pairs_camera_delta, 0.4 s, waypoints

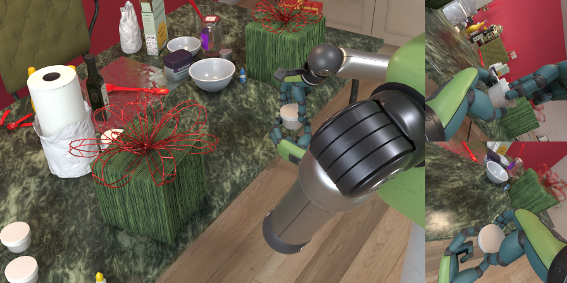R 212 -84 1428, 4 80 59, -34 -55 77, 61, tips 14 7 124, 24 83 125, 6 83 125, -10 43 56, -22 42 51. L 213 -54 1443, 14 -79 60, 98 4 -17, 48, tips 15 -16 124, 24 -79 125, 6 -77 126, -10 -43 56, -22 -42 51. Camera 932, -6 -80 -60

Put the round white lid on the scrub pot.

R: position x=-1 y=+0 z=+0 rotation rx=+0.0 ry=+0.0 rz=+0.1 grip=+6 thumb thumb_x=+0 thumb_y=-2 thumb_z=+0 index index_x=+0 index_y=+4 index_z=+0 middle middle_x=+0 middle_y=+4 middle_z=+0 ring ring_x=+0 ring_y=+0 ring_z=+0 little little_x=+1 little_y=+0 little_z=+0 | L: position x=+0 y=+1 z=-1 rotation rx=+0.3 ry=-0.2 rz=+0.3 grip=-15 thumb thumb_x=+3 thumb_y=-32 thumb_z=-9 index index_x=-1 index_y=+17 index_z=-3 middle middle_x=+0 middle_y=+18 middle_z=-5 ring ring_x=+0 ring_y=+0 ring_z=+0 little little_x=+1 little_y=+1 little_z=+1
